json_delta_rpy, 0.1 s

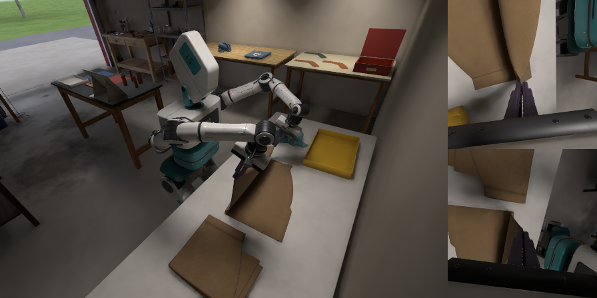R 464 -230 263, -41 0 -91, -91 -3 41, 3. L 449 206 138, -41 1 -91, -91 -2 41, 4. Base. Camera 790 -756 872, -47 64 -61, 83 55 -5

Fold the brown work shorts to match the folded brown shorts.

{"base": {"forward": -1.2, "left": 0.0, "turn_left": 0.0}}
